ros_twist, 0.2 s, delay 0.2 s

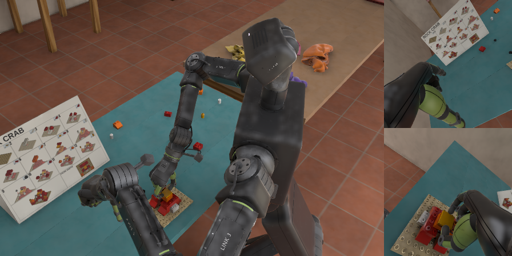R 326 -4 67, -5 4 -100, 44 90 1, 16, tips 17 25 107, 17 67 109, 6 45 63, -11 42 56, -22 42 51. L 401 288 334, 0 0 -100, -90 44 0, 72, tips 15 12 123, 15 -105 124, 6 -44 74, -10 -40 66, -22 -40 59. Base. Camera 45 854 1164, 17 -74 -65, -97 -25 4

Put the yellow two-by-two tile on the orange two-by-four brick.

right_twist: {linear: {x: 0.000, y: 0.000, z: 0.000}, angular: {x: 0.00, y: 0.00, z: 0.00}}
right_gripper: {position: 0.001}
right_thumb: {thumb_x: 0.000, thumb_y: 0.000, thumb_z: 0.000}
right_index: {index_x: 0.000, index_y: 0.000, index_z: 0.000}
right_middle: {middle_x: 0.000, middle_y: 0.000, middle_z: 0.000}
right_ring: {ring_x: 0.000, ring_y: 0.000, ring_z: 0.000}
right_little: {little_x: 0.000, little_y: 0.000, little_z: 0.000}
left_twist: {linear: {x: 0.000, y: 0.000, z: 0.000}, angular: {x: 0.00, y: 0.00, z: 0.00}}
left_gripper: {position: 0.071}
left_thumb: {thumb_x: 0.000, thumb_y: 0.000, thumb_z: 0.000}
left_index: {index_x: 0.000, index_y: 0.000, index_z: 0.000}
left_middle: {middle_x: 0.000, middle_y: 0.000, middle_z: 0.000}
left_ring: {ring_x: 0.000, ring_y: 0.000, ring_z: 0.000}
left_little: {little_x: 0.000, little_y: 0.000, little_z: 0.000}
cmd_vel: {linear: {x: 0.000, y: 0.000}, angular: {z: 0.00}}
